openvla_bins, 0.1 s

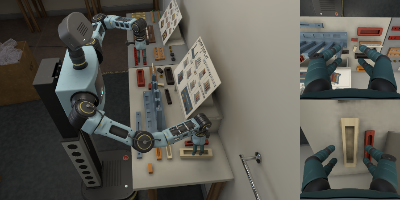R 252 254 1242, 2 67 74, 2 -74 67, 68, tips 19 -42 131, 19 42 131, -19 42 131, -19 -42 131. L -53 -270 1443, 4 68 73, -9 -73 68, 40, tips 19 28 131, 19 -28 131, -19 -29 131, -19 29 131. Base. Camera 1180, -4 -68 -73

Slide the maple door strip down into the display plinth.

128 128 128 127 128 128 155 128 128 128 128 128 128 128 128 128 128 128 128 128 128 128 128 128 128 91 128 128 128 128 128 128 128 128 128 128 128 128 128 128 128
